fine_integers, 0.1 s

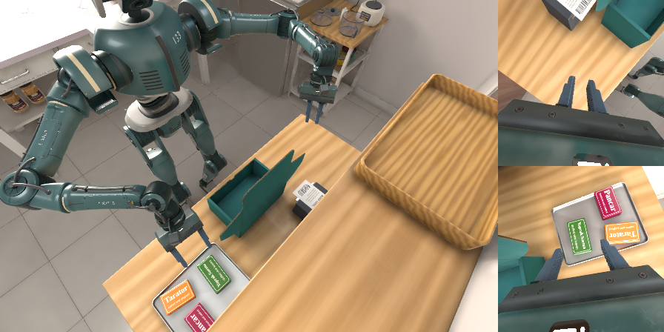R 566 -294 124, 58 -7 -81, -11 -99 0, 70. L 533 279 206, 24 -28 -93, -90 -42 -11, 23. Base. Camera 769 -320 837, -35 40 -85, 72 69 3
56624,-29441,12399,29506,-1654,9577,7000,53263,27911,20590,25078,-16260,5506,2260,0,0,0

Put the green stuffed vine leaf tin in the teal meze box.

58003,-28720,10698,29484,-1651,9589,7000,56316,23637,19080,22524,-18147,5011,2260,1,2,-1
